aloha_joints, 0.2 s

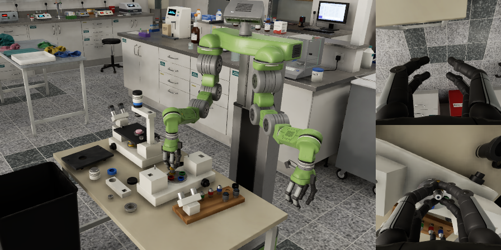R joints -26 -12 73 47 129 137 -51, 468 -6 108, 0 1 -100, -91 -42 0, 0, tips 19 -5 147, 18 7 148, -18 8 147, -18 -5 147. L joints 60 -2 86 25 127 139 61, 313 606 177, 0 0 -100, -99 10 0, 35, tips 18 25 147, 18 -25 147, -18 -25 147, -18 25 147. Torso joints 651. Base. Camera 1371 1240 976, -57 -72 -39, -79 62 2
[1.054, -0.032, 1.497, 0.428, 2.220, 2.421, 1.060, 0.28, 0.018, 0.025, 0.147, 0.018, -0.025, 0.147, -0.018, -0.025, 0.147, -0.018, 0.025, 0.147, -0.451, -0.216, 1.279, 0.812, 2.248, 2.390, -0.882, 0.00, 0.019, -0.005, 0.147, 0.018, 0.007, 0.148, -0.018, 0.008, 0.147, -0.018, -0.005, 0.147, 0.651, 0.000, 0.000, 0.000]

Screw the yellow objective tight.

[1.054, -0.037, 1.501, 0.430, 2.218, 2.423, 1.059, 0.28, 0.018, 0.025, 0.146, 0.018, -0.025, 0.146, -0.018, -0.025, 0.146, -0.018, 0.025, 0.146, -0.451, -0.195, 1.195, 0.912, 2.183, 2.465, -0.401, 0.00, 0.019, -0.001, 0.145, 0.018, -0.001, 0.145, -0.018, 0.002, 0.144, -0.018, 0.000, 0.144, 0.652, 0.000, 0.000, -0.001]
